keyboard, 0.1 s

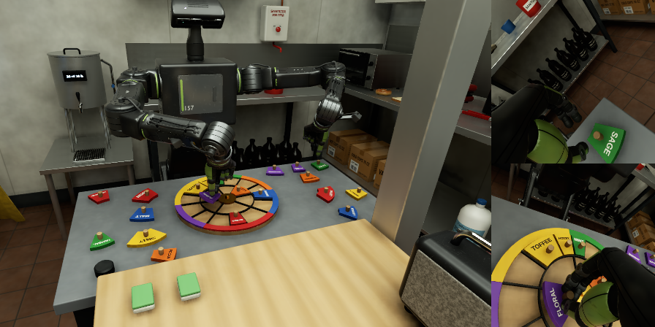R -80 457 776, -9 100 -3, 7 3 100, 3, tips 15 36 124, 24 56 126, 6 53 125, -10 43 56, -22 42 51. L 282 453 1083, -2 100 6, 2 6 -100, 27, tips 15 -26 124, 24 -68 125, 7 -68 125, -10 -40 66, -21 -39 60. Base. Camera 522, 1 43 90, 100 -3 0

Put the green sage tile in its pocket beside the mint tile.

R> f4 k1 j1 x3 L> d2
